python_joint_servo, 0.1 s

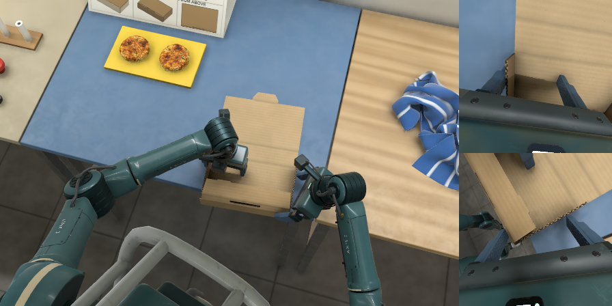R joints 25 20 -23 95 -127 92 -46, 473 -109 44, 8 50 -86, 97 -23 -4, 109. L joints 54 15 -65 73 -130 91 50, 515 71 15, 5 1 -100, 0 -100 -1, 84. Torso joints 480. Base. Camera 67 -105 1184, 38 14 -91, 28 -96 -3
right.servo_j([0.441, 0.344, -0.405, 1.655, -2.213, 1.599, -0.801])
right.gripper.move(0.109)
left.servo_j([0.946, 0.253, -1.138, 1.278, -2.263, 1.585, 0.881])
left.gripper.move(0.084)
torso.move(0.480)
base.move(0.000, 0.000, 0.000)

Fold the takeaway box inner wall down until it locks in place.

right.servo_j([0.381, 0.364, -0.407, 1.752, -2.295, 1.520, -0.761])
right.gripper.move(0.108)
left.servo_j([0.942, 0.239, -1.162, 1.246, -2.283, 1.588, 0.879])
